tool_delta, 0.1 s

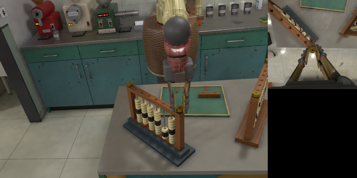R 96 526 670, 1 100 0, 100 -1 -3, 24. Base. Camera 781, -7 54 84, 99 12 0

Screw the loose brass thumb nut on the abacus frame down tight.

R502498501500501557490 B500500500
